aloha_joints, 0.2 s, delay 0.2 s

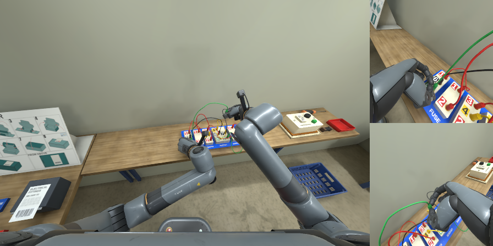R joints 6 35 -18 137 9 -85 106, 543 -191 230, 47 55 -69, 64 -75 -16, 0, tips 16 36 108, 25 57 109, 6 45 63, -14 43 56. L joints 13 6 -60 99 -35 -95 150, 500 -31 66, 63 -34 -69, -31 -93 18, 0, tips 16 -38 106, 24 -51 107, 6 -44 67, -13 -42 60. Torso joints 720. Base. Head 0 48. Camera 129 0 623, 67 0 -74, 0 -100 0
[0.225, 0.096, -1.045, 1.724, -0.612, -1.655, 2.613, 0.00, 0.016, -0.038, 0.106, 0.024, -0.051, 0.107, 0.006, -0.044, 0.067, -0.013, -0.042, 0.060, 0.112, 0.617, -0.318, 2.387, 0.159, -1.490, 1.858, 0.00, 0.016, 0.036, 0.108, 0.025, 0.057, 0.109, 0.006, 0.045, 0.063, -0.014, 0.043, 0.056, 0.720, 0.000, 0.000, 0.000, -0.001, 0.836]

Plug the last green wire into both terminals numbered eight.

[0.231, 0.091, -1.042, 1.712, -0.609, -1.651, 2.614, 0.04, 0.017, -0.031, 0.107, 0.025, -0.061, 0.109, 0.006, -0.044, 0.074, -0.013, -0.040, 0.066, 0.113, 0.617, -0.318, 2.385, 0.160, -1.489, 1.858, 0.00, 0.020, 0.050, 0.100, 0.024, 0.045, 0.102, 0.006, 0.046, 0.063, -0.014, 0.043, 0.056, 0.720, 0.000, 0.000, 0.000, -0.002, 0.836]
